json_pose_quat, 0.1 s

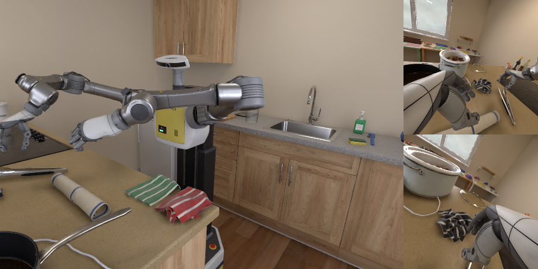R 766 -183 1067, 10 6 -99, 95 -30 8, 40, tips 14 23 134, 25 79 135, 6 79 136, -12 80 131. L 652 155 1151, -13 -76 -64, -99 17 0, 34, tips 15 -26 134, 25 -76 135, 7 -76 135, -11 -76 131. Base. Camera 1016 894 1400, -77 -58 -28, -61 79 4
{"right": {"position": [0.766, -0.183, 1.067], "rotation": [0.008, 0.805, 0.591, 0.059], "gripper": 0.040, "thumb": [0.014, 0.023, 0.134], "index": [0.025, 0.079, 0.135], "middle": [0.006, 0.079, 0.136], "ring": [-0.012, 0.080, 0.131]}, "left": {"position": [0.652, 0.155, 1.151], "rotation": [0.324, 0.585, -0.692, 0.272], "gripper": 0.034, "thumb": [0.015, -0.026, 0.134], "index": [0.025, -0.076, 0.135], "middle": [0.007, -0.076, 0.135], "ring": [-0.011, -0.076, 0.131]}, "base": [0.000, 0.000, 0.000]}

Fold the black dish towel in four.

{"right": {"position": [0.775, -0.175, 1.061], "rotation": [0.023, 0.838, 0.540, 0.077], "gripper": 0.046, "thumb": [0.013, 0.020, 0.134], "index": [0.025, 0.081, 0.135], "middle": [0.006, 0.082, 0.136], "ring": [-0.012, 0.082, 0.131]}, "left": {"position": [0.652, 0.155, 1.152], "thumb": [0.014, -0.025, 0.134], "ring": [-0.011, -0.077, 0.131]}}
